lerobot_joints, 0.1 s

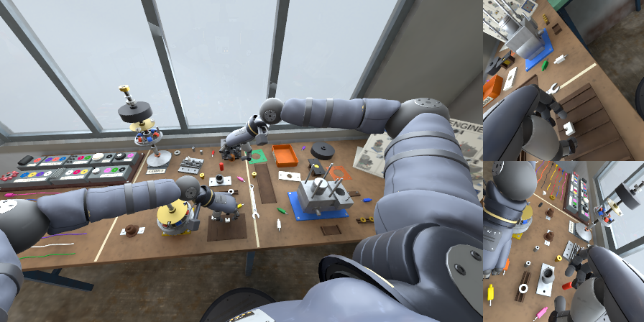R joints 100 60 -104 108 99 -46 -11, 520 -189 972, 0 0 -100, 56 83 0, 20, tips 17 22 106, 17 72 108, 6 43 74, -10 40 66, -21 39 60. L joints 81 14 -109 94 101 -37 -35, 397 -97 808, 0 0 -100, 27 96 0, 19, tips 15 -23 124, 15 -70 125, 6 -43 74, -10 -40 66, -21 -39 59. Torso joints 675. Base. Head -24 45. Camera 124 -33 1389, 65 -29 -71, -41 -91 0
{"right_j1.pos": 100.3, "right_j2.pos": 59.5, "right_j3.pos": -104.4, "right_j4.pos": 108.4, "right_j5.pos": 99.4, "right_j6.pos": -46.5, "right_j7.pos": -10.6, "right_grip.pos": 21, "right_thumb_x.pos": 17.2, "right_thumb_y.pos": 22.1, "right_thumb_z.pos": 106.1, "right_index_x.pos": 16.6, "right_index_y.pos": 71.5, "right_index_z.pos": 108.1, "right_middle_x.pos": 6.0, "right_middle_y.pos": 43.3, "right_middle_z.pos": 74.4, "right_ring_x.pos": -10.0, "right_ring_y.pos": 39.9, "right_ring_z.pos": 66.0, "right_little_x.pos": -21.5, "right_little_y.pos": 38.9, "right_little_z.pos": 59.7, "left_j1.pos": 80.7, "left_j2.pos": 13.6, "left_j3.pos": -109.4, "left_j4.pos": 93.9, "left_j5.pos": 100.7, "left_j6.pos": -36.6, "left_j7.pos": -35.5, "left_grip.pos": 20, "left_thumb_x.pos": 15.0, "left_thumb_y.pos": -22.7, "left_thumb_z.pos": 124.1, "left_index_x.pos": 15.5, "left_index_y.pos": -70.5, "left_index_z.pos": 125.3, "left_middle_x.pos": 6.1, "left_middle_y.pos": -43.3, "left_middle_z.pos": 74.2, "left_ring_x.pos": -9.6, "left_ring_y.pos": -40.3, "left_ring_z.pos": 65.5, "left_little_x.pos": -21.3, "left_little_y.pos": -39.3, "left_little_z.pos": 59.4, "t1.pos": 675.1, "forward.pos": 0.0, "left.pos": 0.0, "turn_left.pos": 0.0, "pan.pos": -24.0, "tilt.pos": 44.9}

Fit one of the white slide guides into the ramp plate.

{"right_j1.pos": 100.3, "right_j2.pos": 59.5, "right_j3.pos": -104.4, "right_j4.pos": 108.5, "right_j5.pos": 99.4, "right_j6.pos": -46.5, "right_j7.pos": -10.5, "right_grip.pos": 21, "right_thumb_x.pos": 17.1, "right_thumb_y.pos": 22.0, "right_thumb_z.pos": 106.1, "right_index_x.pos": 16.5, "right_index_y.pos": 72.1, "right_index_z.pos": 108.2, "right_middle_x.pos": 6.1, "right_middle_y.pos": 43.3, "right_middle_z.pos": 73.7, "right_ring_x.pos": -10.0, "right_ring_y.pos": 39.9, "right_ring_z.pos": 65.1, "right_little_x.pos": -21.5, "right_little_y.pos": 39.0, "right_little_z.pos": 59.1, "left_j1.pos": 80.2, "left_j2.pos": 13.4, "left_j3.pos": -109.7, "left_j4.pos": 93.5, "left_j5.pos": 100.4, "left_j6.pos": -36.2, "left_j7.pos": -35.8, "left_grip.pos": 20, "left_thumb_x.pos": 15.0, "left_thumb_y.pos": -22.5, "left_thumb_z.pos": 124.1, "left_index_x.pos": 15.0, "left_index_y.pos": -69.9, "left_index_z.pos": 125.3, "left_middle_x.pos": 5.7, "left_middle_y.pos": -43.3, "left_middle_z.pos": 73.6, "left_ring_x.pos": -9.6, "left_ring_y.pos": -40.3, "left_ring_z.pos": 65.6, "left_little_x.pos": -21.2, "left_little_y.pos": -39.3, "left_little_z.pos": 59.5, "t1.pos": 675.2, "forward.pos": 0.0, "left.pos": 0.0, "turn_left.pos": 0.0, "pan.pos": -24.0, "tilt.pos": 45.0}
